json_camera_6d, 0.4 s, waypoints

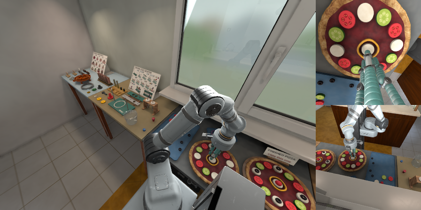R 337 312 704, -2 78 62, 41 57 -71, 21. Base. Camera 760, 0 -78 -63
{"arm": {"position": [0.337, 0.312, 0.704], "rotation": [0.912, -0.243, 0.331, 0.410, 0.575, -0.708], "gripper": 0.021}, "base": [0.000, 0.000, 0.000]}

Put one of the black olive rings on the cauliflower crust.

{"arm": {"position": [0.424, 0.331, 0.688], "rotation": [0.912, -0.249, 0.325, 0.409, 0.573, -0.710], "gripper": 0.021}, "base": [0.000, 0.000, 0.000]}
